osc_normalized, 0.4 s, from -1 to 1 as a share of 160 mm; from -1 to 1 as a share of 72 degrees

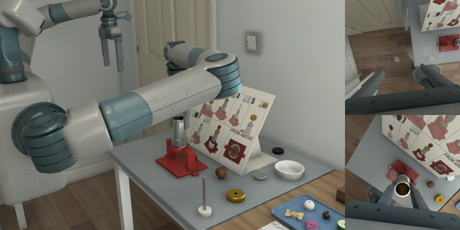R 574 19 167, 0 0 -100, 46 -89 0, 47. L 517 425 320, 0 0 -100, 0 -100 0, 128. Base. Camera -90 -999 651, 50 80 -35, 84 -54 -4

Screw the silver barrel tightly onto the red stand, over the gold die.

[0.000, 0.000, 0.000, 0.005, -0.005, -0.570, 0.42, 0.000, 0.000, 0.000, 0.000, 0.000, 0.000, -1.00, 0.000, 0.000, 0.000]
